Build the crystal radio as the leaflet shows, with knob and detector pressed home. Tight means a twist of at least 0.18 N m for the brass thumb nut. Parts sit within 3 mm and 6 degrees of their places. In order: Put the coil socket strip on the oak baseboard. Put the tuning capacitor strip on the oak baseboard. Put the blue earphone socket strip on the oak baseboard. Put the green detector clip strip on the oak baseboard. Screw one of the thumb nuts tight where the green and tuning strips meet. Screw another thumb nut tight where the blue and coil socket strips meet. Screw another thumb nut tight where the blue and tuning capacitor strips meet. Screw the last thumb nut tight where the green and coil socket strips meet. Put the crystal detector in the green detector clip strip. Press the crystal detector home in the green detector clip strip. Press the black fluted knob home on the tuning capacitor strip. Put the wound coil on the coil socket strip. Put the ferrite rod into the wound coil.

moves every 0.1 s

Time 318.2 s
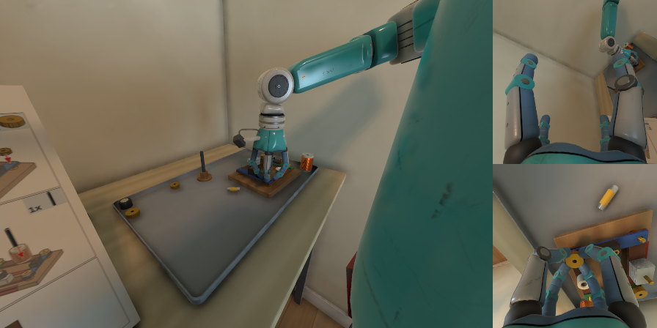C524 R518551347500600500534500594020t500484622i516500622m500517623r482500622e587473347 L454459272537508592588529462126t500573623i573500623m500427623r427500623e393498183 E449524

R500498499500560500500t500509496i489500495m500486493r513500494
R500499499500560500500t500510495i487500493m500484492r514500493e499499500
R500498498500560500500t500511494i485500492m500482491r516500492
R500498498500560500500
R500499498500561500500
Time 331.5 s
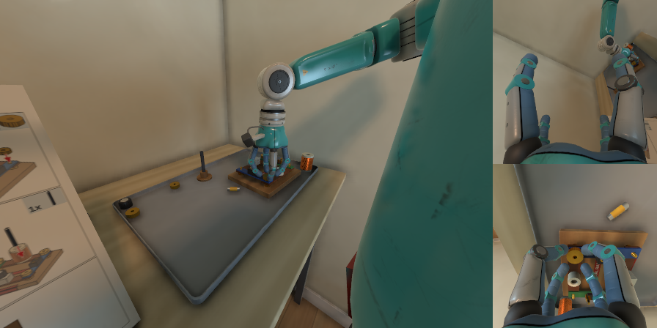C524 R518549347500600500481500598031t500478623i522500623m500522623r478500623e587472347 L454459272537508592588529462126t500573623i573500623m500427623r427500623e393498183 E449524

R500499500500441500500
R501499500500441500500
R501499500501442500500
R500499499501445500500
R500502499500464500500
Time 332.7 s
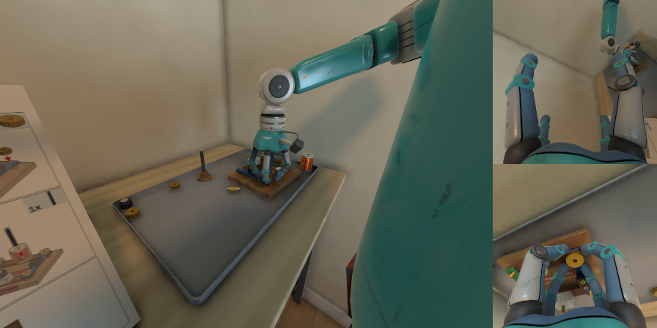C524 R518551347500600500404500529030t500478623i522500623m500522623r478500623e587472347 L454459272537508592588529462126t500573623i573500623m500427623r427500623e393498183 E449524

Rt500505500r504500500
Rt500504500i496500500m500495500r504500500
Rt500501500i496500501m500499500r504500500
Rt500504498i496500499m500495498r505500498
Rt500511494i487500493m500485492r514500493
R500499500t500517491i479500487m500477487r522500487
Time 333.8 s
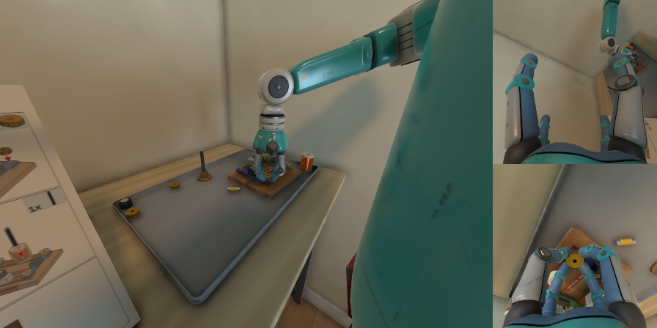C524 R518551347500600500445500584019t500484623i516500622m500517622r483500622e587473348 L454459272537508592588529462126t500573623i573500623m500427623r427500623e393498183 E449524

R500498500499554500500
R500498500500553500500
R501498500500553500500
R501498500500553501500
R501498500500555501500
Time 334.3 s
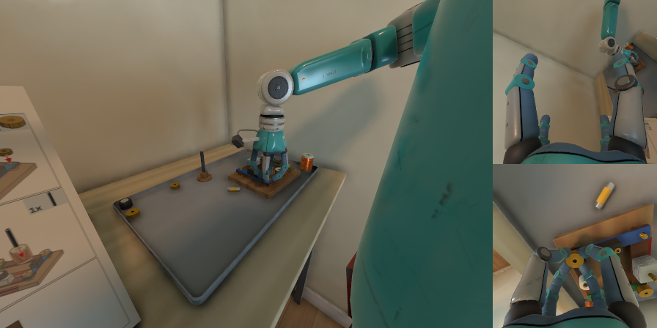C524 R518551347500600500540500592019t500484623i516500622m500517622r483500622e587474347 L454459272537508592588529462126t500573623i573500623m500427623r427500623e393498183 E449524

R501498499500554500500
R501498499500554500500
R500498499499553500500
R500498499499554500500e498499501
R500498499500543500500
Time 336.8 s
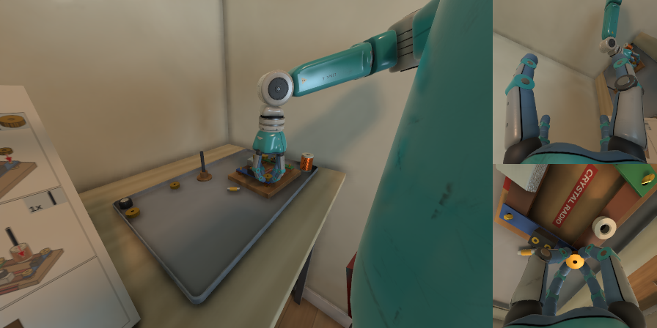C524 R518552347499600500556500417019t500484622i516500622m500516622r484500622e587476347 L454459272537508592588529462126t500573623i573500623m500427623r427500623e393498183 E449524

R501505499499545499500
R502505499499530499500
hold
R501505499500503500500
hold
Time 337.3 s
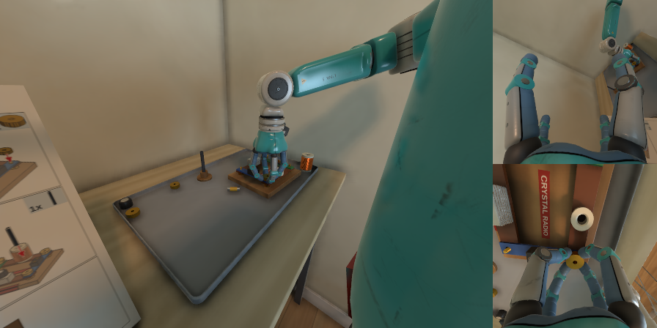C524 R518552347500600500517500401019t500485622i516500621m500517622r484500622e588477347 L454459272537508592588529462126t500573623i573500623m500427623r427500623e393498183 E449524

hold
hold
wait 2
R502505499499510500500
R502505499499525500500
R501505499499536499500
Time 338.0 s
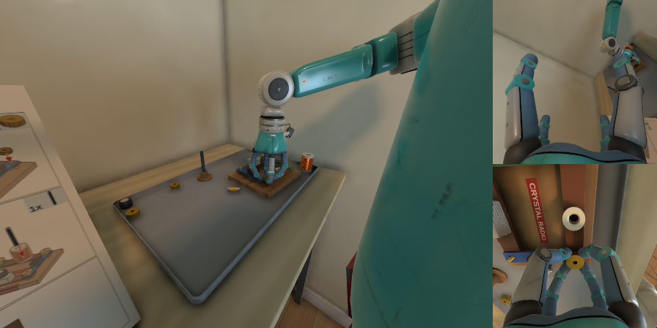C524 R518552347499600500495500400018t500485622i516500621m500517622r484500622e588478347 L454459272537508592588529462126t500573623i573500623m500427623r427500623e393498183 E449524

R501505499499540499500
R502505499499532500500
R502505498499517500500
Ri469501479m500467477r528501481
hold
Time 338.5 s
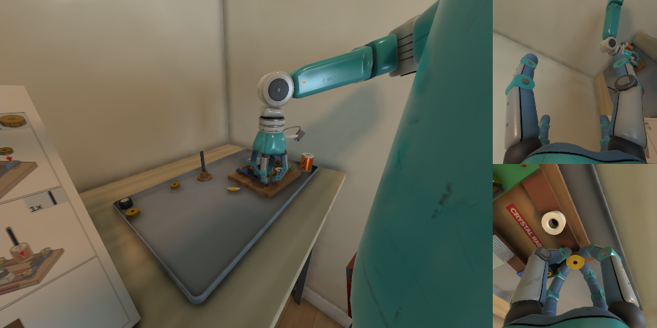C524 R518552347499600500461500408019t500484622i517500622m500516622r485500621e588479347 L454459272537508592588529462126t500573623i573500623m500427623r427500623e393498183 E449524

hold
R501500500500501499500t500512494i483500491m500483491r515500492
R502501499499502499500t500501500i499500500m500499500r501500500
Rt500498500i501500500m500501500r499500500
Rt500497500i503500500m500502500r498500500
Rt500498499m500502499r498500499
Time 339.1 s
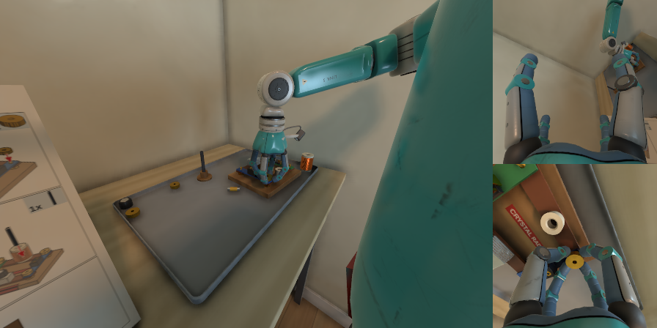C524 R518552347499600500460500408024t500481623i519500622m500518623r483500622e588478347 L454459272537508592588529462126t500573623i573500623m500427623r427500623e393498183 E449524

R501501500
R501495500i501500500r498500500
R501490500500498499500i499500500m500501500
R501491501500483499500i499500500
R501496500499466499500
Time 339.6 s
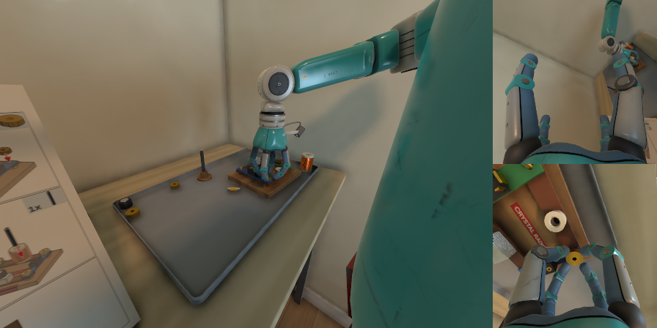C524 R518550347500600500469500405026t500480622i520500622m500520622r481500622e588477347 L454459272537508592588529462126t500573623i573500623m500427623r427500623e393498183 E449524

R501502500499458499500t500499500i501500500m500501500r499500500
R500506499500460500500t500498501i502500501m500502501r498500501
R500505499500475500500
R501501499500491500500i502500501
R501499500t500499500
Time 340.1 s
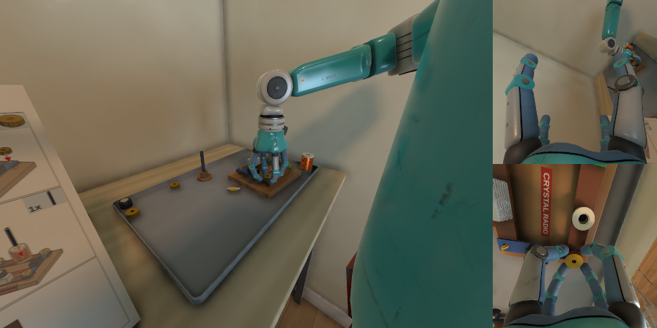C524 R518552347501600499522499403029t500478623i521500623m500521623r479500623e587478347 L454459272537508592588529462126t500573623i573500623m500427623r427500623e393498183 E449524

Rt500499500m500501500r499500500
Ri501500500
hold
hold
R501500500
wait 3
R499499500
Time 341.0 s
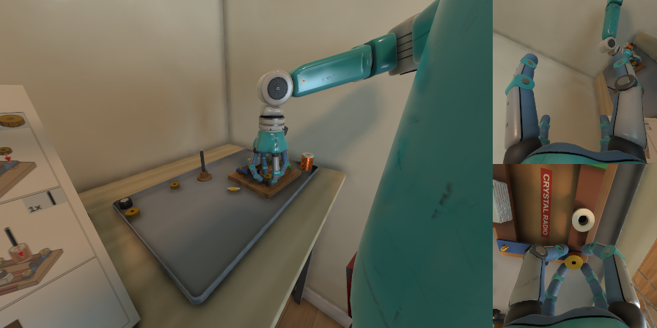C524 R518552347501600499522499402031t500478623i522500623m500522623r478500623e588478347 L454459272537508592588529462126t500573623i573500623m500427623r427500623e393498183 E449524

hold
R499498500
hold
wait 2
Ri495500500m500496500r504500500
hold
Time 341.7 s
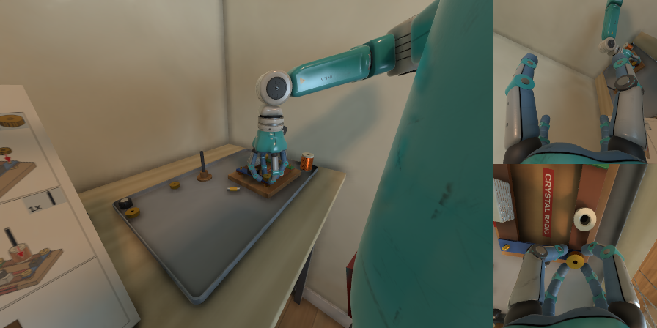C524 R518552347501600499522499402030t500477623i521500623m500521623r479500623e587478347 L454459272537508592588529462126t500573623i573500623m500427623r427500623e393498183 E449524

Rm500496500
Ri495500500m500495500r504500500
Rt500501500i498500500m500499500r501500500
Rt500507497i490500495m500490495r509500495
Rt500515493i478500487m500479488r521500488
Rt500522488i469500478m500469479r530500479
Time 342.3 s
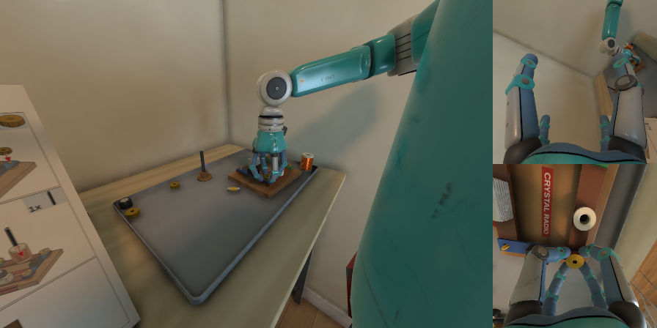C524 R518552347501600499522499402021t500483621i517500623m500517622r483500622e587478347 L454459272537508592588529462126t500573623i573500623m500427623r427500623e393498183 E449524

R500499500t500519489i468500477m500469478r531500478
R500500500m500470479
R500502500r530500479
R500504500
R501505500t500517490
hold
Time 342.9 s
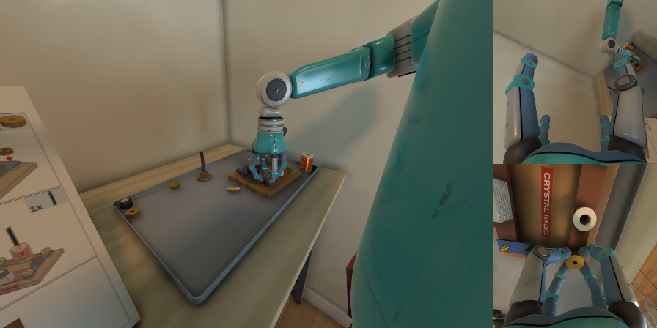C524 R518552347501600500522499402019t500484621i517500622m500516622r484500621e587479348 L454459272537508592588529462126t500573623i573500623m500427623r427500623e393498183 E449524

hold
hold
R501504500500506500500
R501504500500518500500
R501504500499527499500
R501504501499530499500m500472481
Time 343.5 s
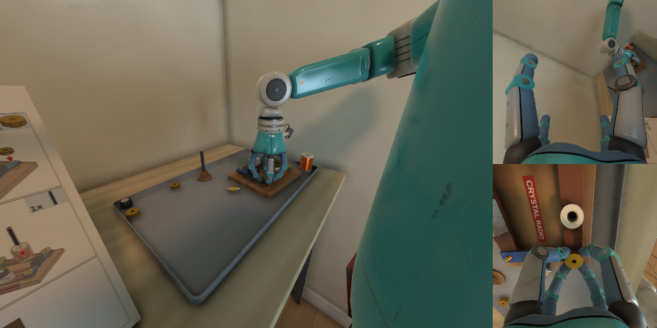C524 R517552347501600499495499400018t500481621i517500622m500513621r484500622e587479348 L454459272537508592588529462126t500573623i573500623m500427623r427500623e393498183 E449524

R501504502500525500500t500519489m500475482
R502504503500514500500m500477484r528500480
Rt500521488r526500483
hold
R503503502500502499500
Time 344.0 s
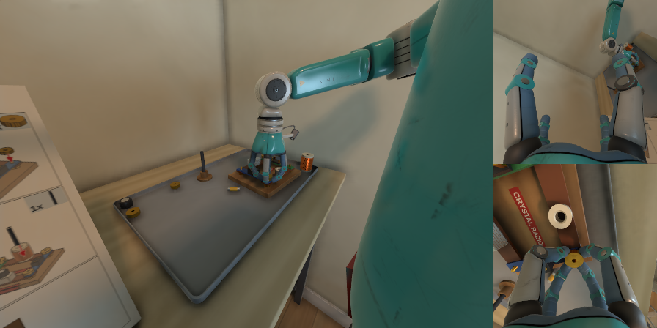C524 R517552347500600499479499402019t500481621i518500623m500513620r486500620e587480347 L454459272537508592588529462126t500573623i573500623m500427623r427500623e393498183 E449524

hold
hold
R502500501500501500500t500511495i482499491m501487493r514500493
R503500502t500501500i499500500m500499500r501500500
R503501502t500499500i501500500m500501500r499500500
hold
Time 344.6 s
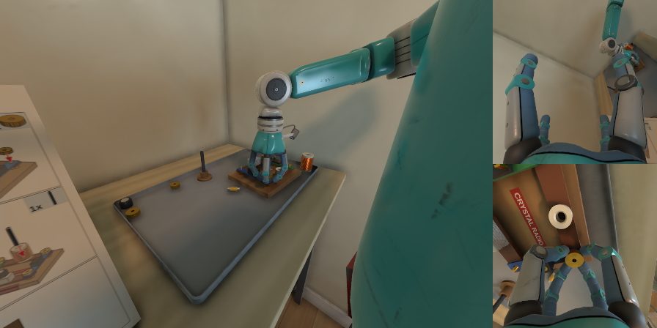C524 R517552347501600499478500402023t500479622i520500623m500515621r485500621e587480347 L454459272537508592588529462126t500573623i573500623m500427623r427500623e393498183 E449524

Ri499500499
R502499501
R501489501500499499500i498500500r502500500
R497478501500494499500m500497499
R488474502500481500500r503500499
R479478501500467500500t500501500i501500499m500502500r498500500
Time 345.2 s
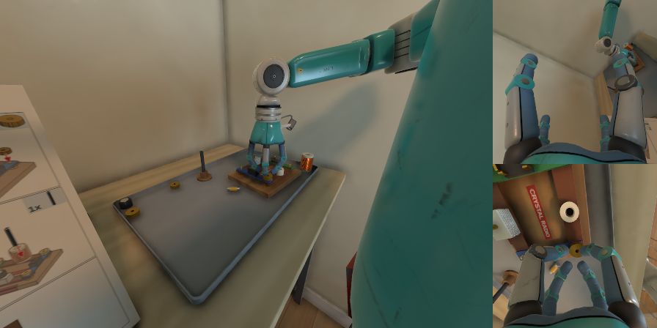C524 R515545347501600500491500400021t500479621i519500623m500514621r486500621e586478348 L454459272537508592588529462126t500573623i573500623m500427623r427500623e393498183 E449524

R475485501500461500500t500501501i503500500m500506501r495500501
R474491501499459500500t500499501m500507502r493500502
R474494501499459500500m500506502
R474495501500458501500t500498501i502500500
R474497502500459501500r498500501
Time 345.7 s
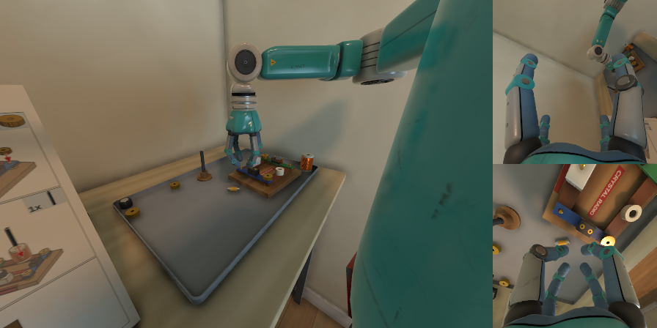C524 R501540348501600499562499422028t500479622i521500623m500521623r479500623e573484352 L454459272537508592588529462126t500573623i573500623m500427623r427500623e393498183 E449524

R474498502500459500500i501500500
R475498502501459500500
R475499501501459501500r499500500
R474499501500459501500m500501500
R474499502500458500500
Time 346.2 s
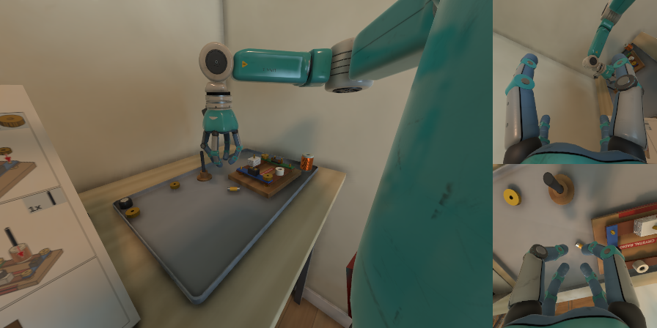C524 R487540349501600499599499487030t500478623i522500623m500521623r478500623e559488353 L454459272537508592588529462126t500573623i573500623m500427623r427500623e393498183 E449524

R474498502500458500500
R474499501500458500500
R475499502500459500500
R474499502500459501500
R474499502500459501500
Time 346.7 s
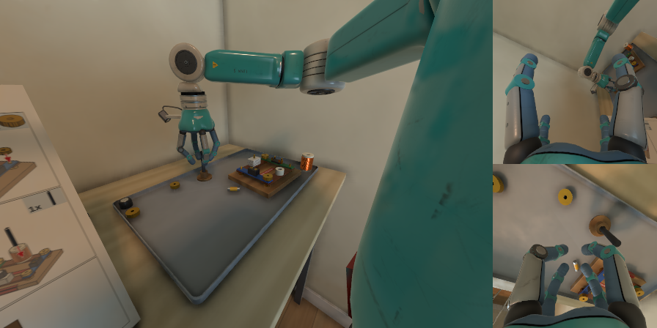C524 R472540351501600499580500560031t500478623i522500623m500522623r478500623e544488353 L454459272537508592588529462126t500573623i573500623m500427623r427500623e393498183 E449524

R474501501501458500500
R475503501501458500500
R475504502500459500500
R475508502500460500500
R477512501500463501500
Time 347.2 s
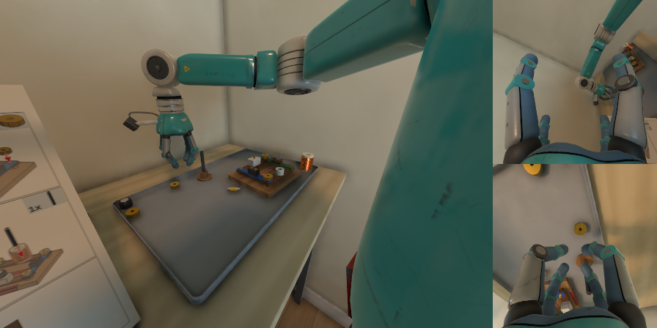C524 R458543352501600500517500599031t500478623i522500623m500522623r478500623e530488350 L454459272537508592588529462126t500573623i573500623m500427623r427500623e393498183 E449524

R484517501500473501500
R492518501501484500500
R497511500
hold
R501499500500500501500
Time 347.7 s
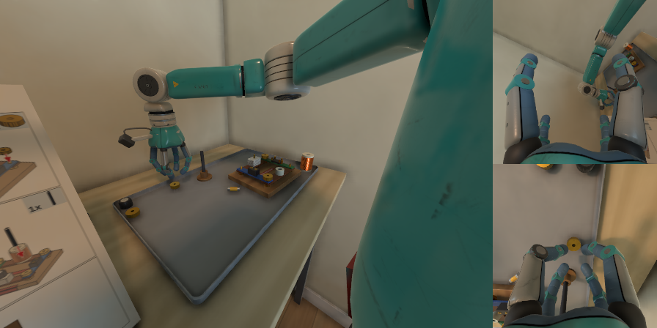C524 R453550352501600500489500599031t500478623i522500623m500522623r478500623e525491348 L454459272537508592588529462126t500573623i573500623m500427623r427500623e393498183 E449524

hold
hold
R500509497t500497500i503500500m500503500r497500500e499510500 Le498502503
R499519495500499500500
R500522495
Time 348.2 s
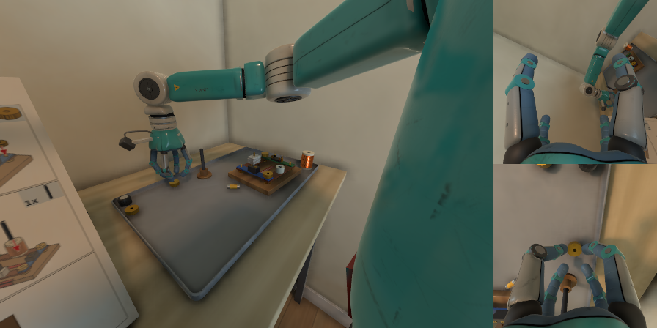C524 R453553351500600500488500599034t500476623i524500623m500524623r476500623e525492347 L455457272538508592588529462126t500573623i573500623m500427623r427500623e393496184 E449524

R500516498
R501510498
hold
hold
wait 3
Rt500508500i492500500m500492500r508500500
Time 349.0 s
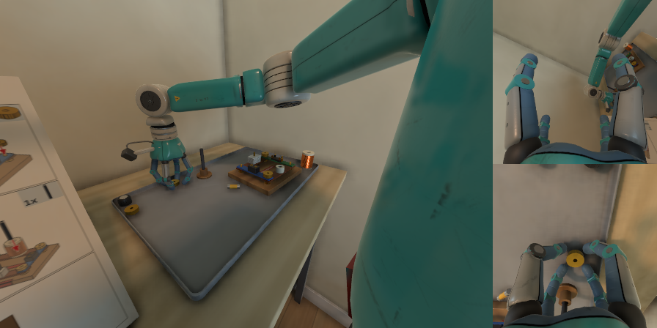C524 R453558351500600500488500599037t500475623i525500623m500525623r475500623e525495346 L454457272537508592588529462126t500573623i573500623m500427623r427500623e393496184 E449524

Rt500502499i497500499m500498499r503500499
Rt500506498i491500497m500491497r509500497
Rt500505500i495500500m500496500r505500500
Rt500503501i497500501m500498501r503500501
Rt500500501i504500501m500504501r497500501
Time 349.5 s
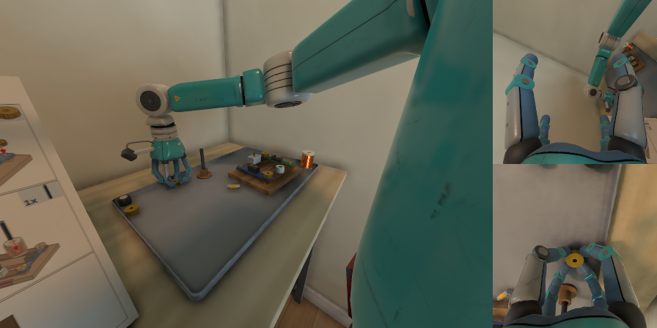C524 R453558351500600500488500599024t500482623i519500623m500519623r481500623e525495347 L454457272537508592588529462126t500573623i573500623m500427623r427500623e393496184 E449524

Rt500501498i495500497m500495497r505500497
Rt500506496i489500494m500489495r512500494
Rt500512494i481500491m500481492r519500491
Rm500484493r517500492
R501491499i484500493
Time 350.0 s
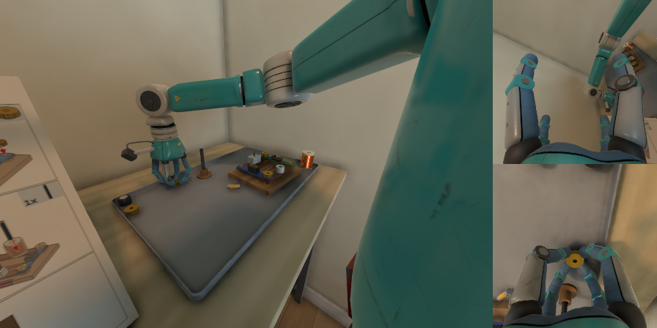C524 R453558351500600500488500599020t500483621i517500621m500517622r483500622e525495347 L454457272537508592588529462126t500573623i573500623m500427623r427500623e393496184 E449524

R501478499500499500500t500510496
R506463501500497501500m500484492
R513454503500494501500i484500492
R525454507500489500500
R537461510500483499500
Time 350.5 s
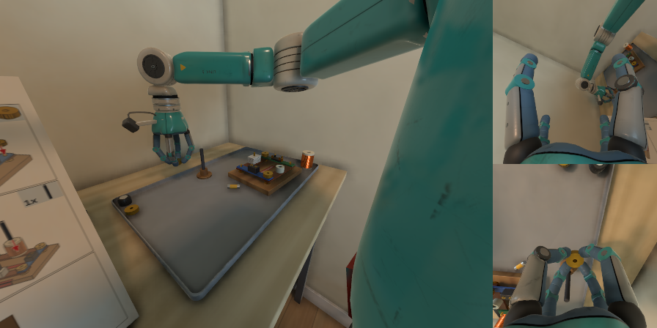C524 R458540352499600500478500598020t500483622i517500622m500517622r483500622e532486351 L454457272537508592588529462126t500573623i573500623m500427623r427500623e393496184 E449524

R548473513500478499500
R553486514500475500500
R555496515500474500500
R554503515500474500500
R549511514500476500500
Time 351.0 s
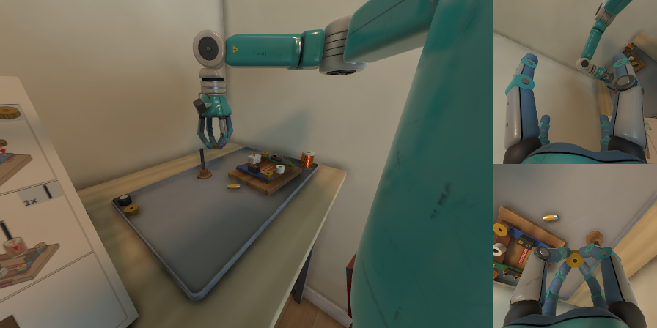C524 R486534360499600500438499578020t500483622i517500622m500517622r483500622e559478355 L454457272538508592588529462126t500573623i573500623m500427623r427500623e393496184 E449524

R542519512500480500500
R530524508500486499500
R515525504500492499500
R505519501
R502508500
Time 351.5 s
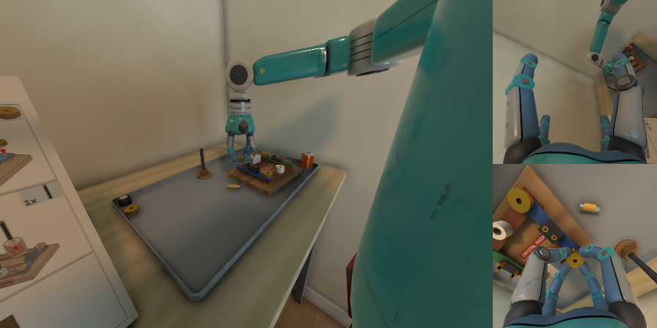C524 R499545364500600500422500562020t500483622i517500622m500517622r483500622e570479353 L454457272537508592588529462126t500573623i573500623m500427623r427500623e393496184 E449524

hold
hold
hold
R500499500500498500500
R500499500500493500500
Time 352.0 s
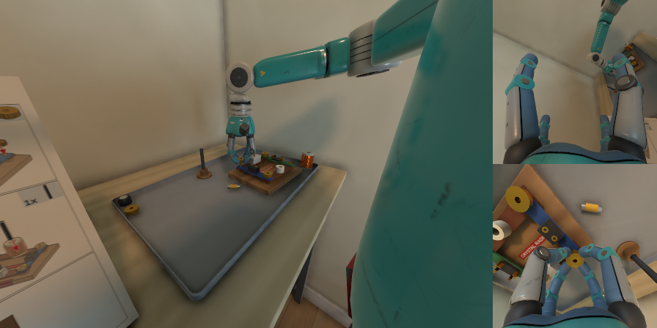C524 R499546364500600500420500560020t500483622i517500622m500517622r483500622e570479353 L454457272537508592588529462126t500573623i573500623m500427623r427500623e393496184 E449524

R500498499500488500500
R501498499500484500500
R501499500500483500500
R502499500500484500500
R501500500500488500500
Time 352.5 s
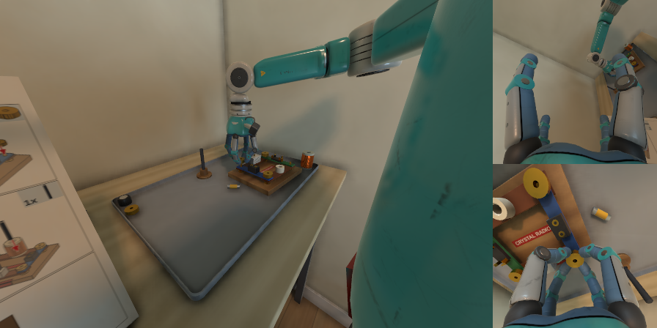C524 R500546364500600499407500536020t500483622i517500622m500517622r483500622e570479353 L454457272537508592588529462126t500573623i573500623m500427623r427500623e393496184 E449524

R501501500500493500500
R501502499500497500500
R501503499
R500503499
R500502500
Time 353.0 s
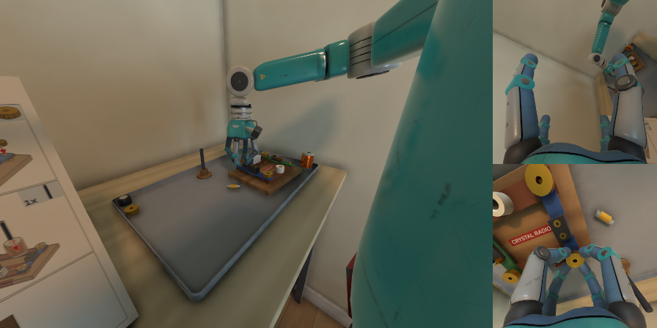C524 R500548364500600499405500532020t500483622i517500622m500517622r483500622e570480353 L454457272537508592588529462126t500573623i573500623m500427623r427500623e393496184 E449524

R500501500
R501501500
R501503500
R500504500i483499492r515499493
R500499500
hold
Ri483499491r516499492
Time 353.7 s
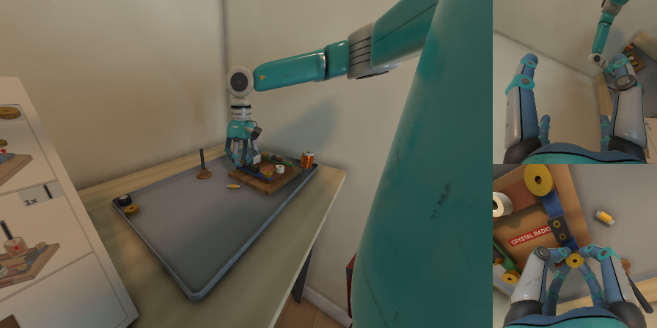C524 R500548364500600499405500532020t500483622i517500622m500516622r483500622e570480353 L454457272537508592588529462126t500573623i573500623m500427623r427500623e393496184 E449524

R501499500
Ri483499491r516499492
Ri483499491r516499492
R501499500501507500500i483499491r516499492
R501500500501529500500i483499491r516499492
R500500500500550500500i483499491r516499492
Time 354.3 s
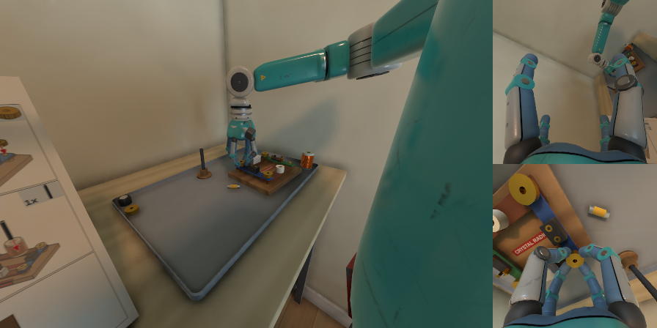C524 R500548364500600500418500557020t500483622i517500622m500517622r483500622e570480353 L454457272537508592588529462126t500573623i573500623m500427623r427500623e393496184 E449524

R500500500500558501500i483499491r516499492
R501500500500560501500i483499491r516499492
R501500500500560501500i484499492r516498493
R500500500499560500500i483498491r516498492
R500500500499560501500i483498491r516498492
